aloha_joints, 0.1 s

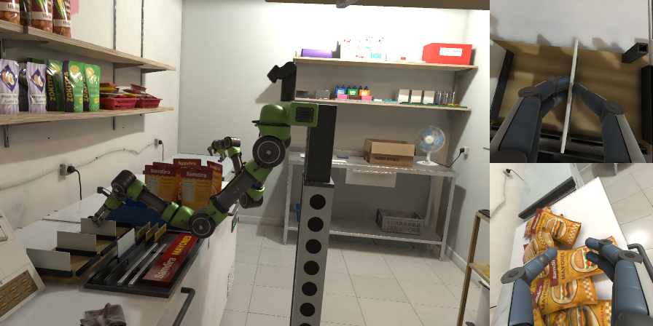R joints 50 20 127 12 -70 131, 451 -681 1104, 25 -74 -63, -90 6 -42, 42, tips 0 -30 146, 12 29 147, -12 29 147. L joints 2 32 87 36 -86 86, 761 187 936, 57 9 -82, 5 -100 -8, 0, tips 0 8 145, 12 -9 146, -12 -9 146. Torso joints 548. Base. Camera 14 1624 1477, 11 -98 -17, -99 -12 6
[0.030, 0.557, 1.522, 0.623, -1.503, 1.494, 0.00, 0.000, 0.008, 0.145, 0.012, -0.009, 0.146, -0.012, -0.009, 0.146, 0.865, 0.348, 2.215, 0.213, -1.214, 2.294, 0.33, 0.000, -0.030, 0.146, 0.012, 0.029, 0.147, -0.012, 0.029, 0.147, 0.548, 0.000, 0.000, 0.000]

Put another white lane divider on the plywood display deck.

[0.030, 0.556, 1.520, 0.623, -1.501, 1.493, 0.04, 0.000, 0.011, 0.145, 0.012, -0.012, 0.146, -0.012, -0.012, 0.146, 0.865, 0.348, 2.214, 0.213, -1.214, 2.295, 0.34, 0.000, -0.030, 0.146, 0.012, 0.029, 0.147, -0.012, 0.029, 0.146, 0.548, 0.000, 0.000, 0.000]
